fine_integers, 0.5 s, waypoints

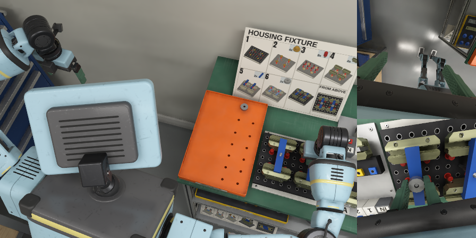R 483 -544 101, 0 0 -100, -14 99 0, 28. L 413 293 362, 0 0 -100, 0 -100 0, 110. Base. Camera -37 -343 1294, 40 22 -89, 35 -93 -8
48261,-54405,10126,-2247,31298,-6,2822,41324,29280,36161,31414,23,17,11000,0,0,0

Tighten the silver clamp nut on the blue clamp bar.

48266,-54388,10114,13014,28613,47,0,41354,29272,36145,31417,20,8,11000,7,15,-1
